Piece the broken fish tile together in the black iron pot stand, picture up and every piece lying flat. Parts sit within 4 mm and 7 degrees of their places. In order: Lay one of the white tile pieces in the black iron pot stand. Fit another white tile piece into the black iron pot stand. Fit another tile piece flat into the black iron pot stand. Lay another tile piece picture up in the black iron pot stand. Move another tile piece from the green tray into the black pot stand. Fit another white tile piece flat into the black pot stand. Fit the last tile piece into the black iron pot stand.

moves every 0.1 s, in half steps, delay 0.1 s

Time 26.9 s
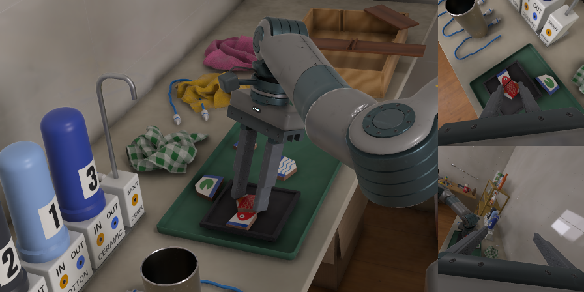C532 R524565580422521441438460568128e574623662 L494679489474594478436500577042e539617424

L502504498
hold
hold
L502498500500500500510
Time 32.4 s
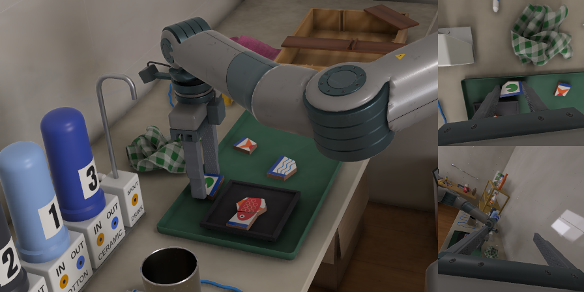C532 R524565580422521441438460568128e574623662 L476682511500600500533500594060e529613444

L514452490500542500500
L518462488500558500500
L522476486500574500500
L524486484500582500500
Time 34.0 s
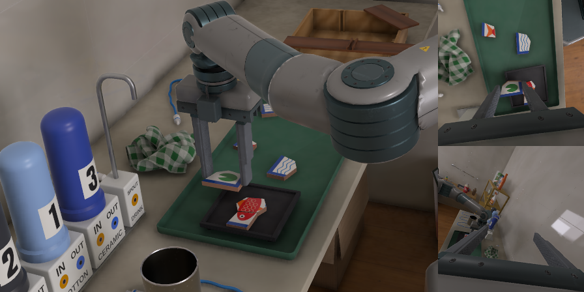C532 R524565580422521441438460568128e574623662 L486673500500600500587500450060e533605430

L504496474500590500500
L502498474498590500500
L498498474498592500500
L496498472500592500500
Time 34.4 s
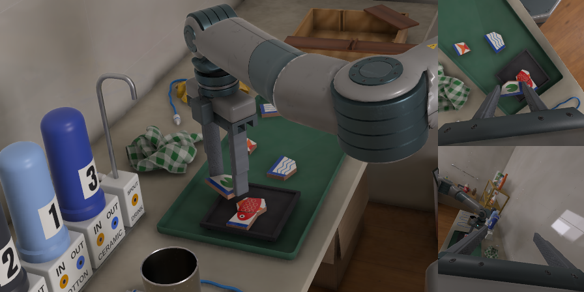C532 R524565579422521441438460568128e574623662 L486673496500600500550500413060e534603426

L496498470500592500500
L496496470500590500500
L496496474500584500500
L494498476500574500500
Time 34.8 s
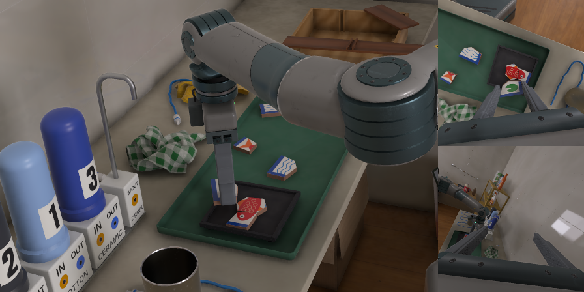C532 R524565579422521441438460568128e574623662 L485673491500600500499500400060e536602423

L496506482500558500500
L498512488498542500500
L500516494498524500500
L500516498
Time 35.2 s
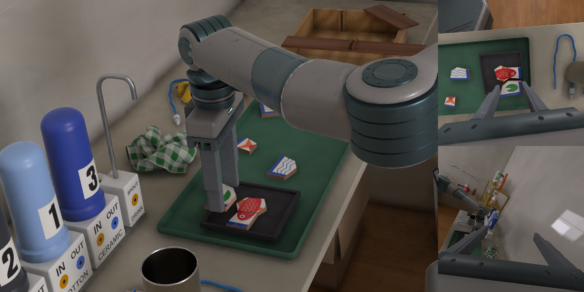C532 R524565579422521441438460568128e574623662 L484674488500600500463500407060e537602421

L500514500
L502510500
L502508500
hold
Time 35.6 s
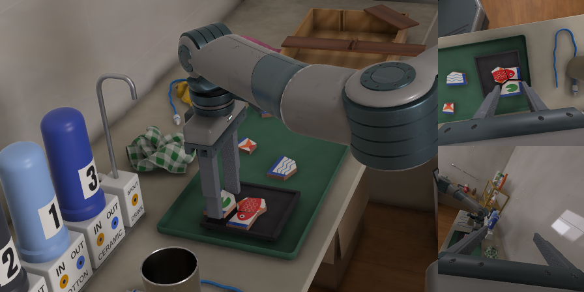C532 R524565579422521441438460568128e574623662 L484677488500600499458499409060e537603422

L502502500
hold
hold
hold
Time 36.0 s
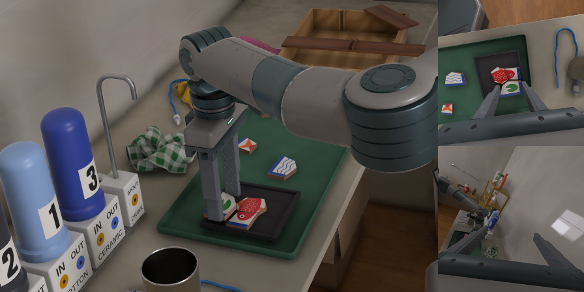C532 R524565579422521441438460568128e574623662 L484678488500600499458499409060e537603422

L502502500502502500500
L502506500502504500500
L502510500
L502512500
L502510500
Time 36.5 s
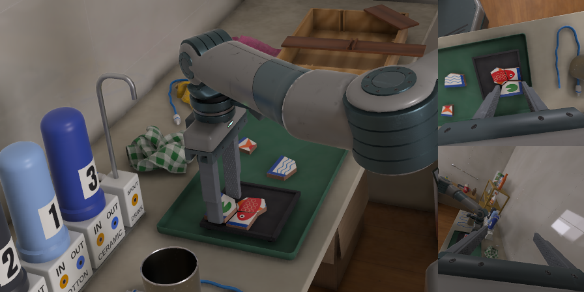C532 R524565579422521441438460568128e574623662 L484679488500600500457500410060e537604421

L500508498
hold
hold
L500504500
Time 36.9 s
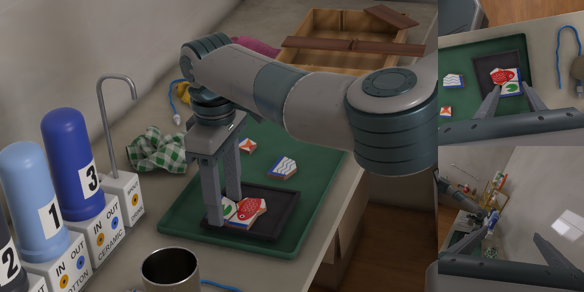C532 R525565580422521441439460568128e574623662 L484680487500600500457500410060e537605421

hold
hold
L500498500
L500492500
L500486500
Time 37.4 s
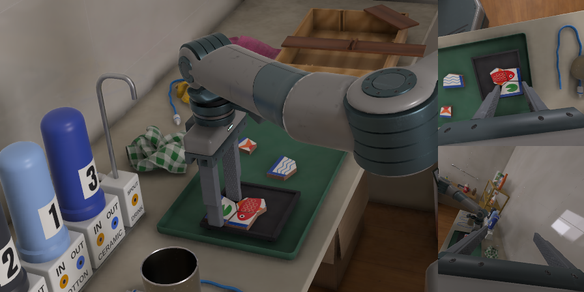C532 R524565579422521441438460568128e574624662 L484680487501600500457500410060e537605421

L502484502498498502500
L504484502
L504488502
L502492500
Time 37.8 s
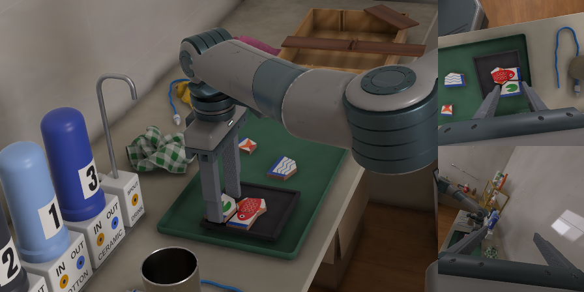C532 R524565579422521441438460568128e574623662 L484678488500600499458499409060e537604421

hold
hold
L502496500
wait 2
L502502500
L502506500502502500500
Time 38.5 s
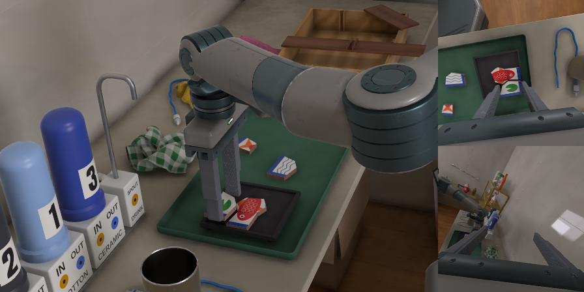C532 R524565579422521441438460568128e574623662 L484678488500600499458499409060e537603421

L502512500
L500512500
L500510500
L500508500
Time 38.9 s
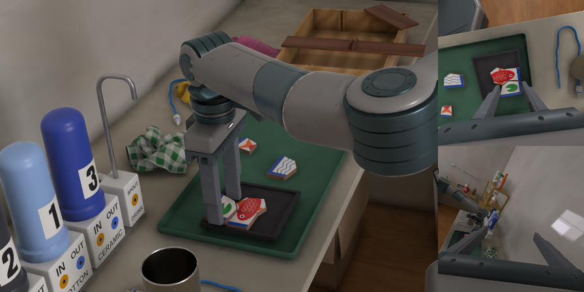C532 R524565579422521441438460568128e574623662 L484680488500600500457500410060e537604421

hold
hold
hold
L500498500
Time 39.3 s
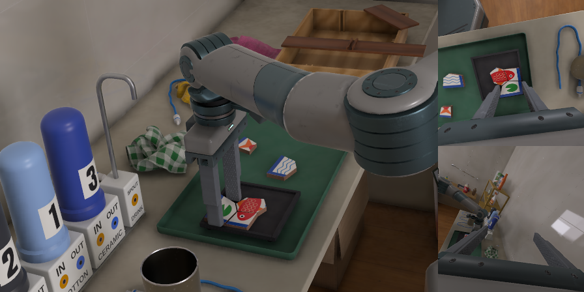C532 R524565579422521441439460568128e574623662 L484680487500600500457500410060e537605421

L500492500
L502488500
L502484502498498502500
L504484500
